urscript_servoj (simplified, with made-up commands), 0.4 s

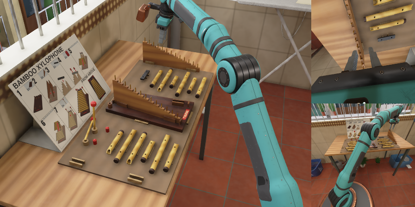R joints 59 40 44 6 91 -47, 587 -827 948, 14 -3 -99, 20 98 0, 32. Camera 432 609 1646, 10 -79 -60, -99 -13 0
servoj([1.0283, 0.6915, 0.7667, 0.1071, 1.5810, -0.8184])
rq_move(181)

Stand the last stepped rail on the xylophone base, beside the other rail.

servoj([1.0401, 0.7277, 0.7447, 0.1054, 1.5639, -0.8316])
